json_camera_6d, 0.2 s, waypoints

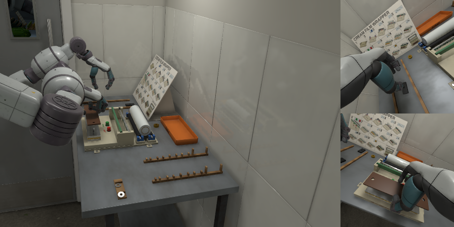R -362 2 1405, -11 82 56, 95 -8 29, 29, tips 24 24 136, 26 92 136, 9 56 79. L -379 -153 1694, -6 92 38, -96 6 -29, 40, tips 22 -28 153, 34 -88 154, 9 -88 154. Base. Camera 1476, 5 -92 -39
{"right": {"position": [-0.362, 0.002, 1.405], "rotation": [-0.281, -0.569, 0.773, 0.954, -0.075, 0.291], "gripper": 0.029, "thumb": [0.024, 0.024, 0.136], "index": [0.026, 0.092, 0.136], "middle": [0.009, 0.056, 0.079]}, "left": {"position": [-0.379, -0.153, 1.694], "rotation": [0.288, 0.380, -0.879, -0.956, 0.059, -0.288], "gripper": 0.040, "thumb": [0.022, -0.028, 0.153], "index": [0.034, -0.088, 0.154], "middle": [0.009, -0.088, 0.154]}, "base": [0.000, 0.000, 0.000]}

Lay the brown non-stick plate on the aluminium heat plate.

{"right": {"position": [-0.363, 0.007, 1.406], "rotation": [-0.270, -0.575, 0.773, 0.956, -0.062, 0.287], "gripper": 0.014, "thumb": [0.026, 0.044, 0.129], "index": [0.028, 0.074, 0.129], "middle": [0.009, 0.055, 0.080]}, "left": {"position": [-0.379, -0.153, 1.694], "rotation": [0.288, 0.381, -0.879, -0.956, 0.059, -0.288], "gripper": 0.040, "thumb": [0.022, -0.029, 0.153], "index": [0.034, -0.087, 0.154], "middle": [0.009, -0.088, 0.154]}, "base": [0.000, 0.000, 0.000]}
